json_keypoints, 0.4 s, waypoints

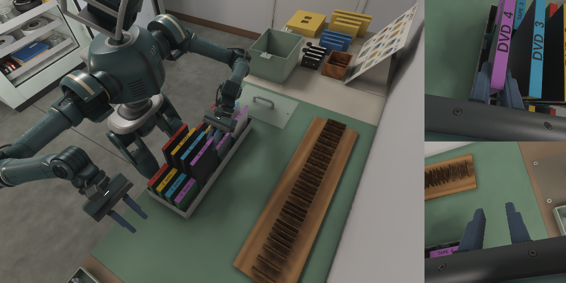R 483 -419 294, 71 0 -71, 0 -100 0, 30. L 445 -60 169, 2 -71 -70, -100 -3 0, 14. Base. Camera 795 -466 892, -39 47 -79, 82 57 -7
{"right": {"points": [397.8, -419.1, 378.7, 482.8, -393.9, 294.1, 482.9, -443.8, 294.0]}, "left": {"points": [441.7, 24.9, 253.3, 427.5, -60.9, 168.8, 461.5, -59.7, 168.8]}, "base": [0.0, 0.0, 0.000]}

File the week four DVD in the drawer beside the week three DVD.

{"right": {"points": [398.3, -419.2, 378.2, 483.3, -393.9, 293.6, 483.4, -443.8, 293.5]}, "left": {"points": [441.8, 24.9, 252.7, 420.0, -61.2, 168.4, 469.0, -59.5, 168.3]}}
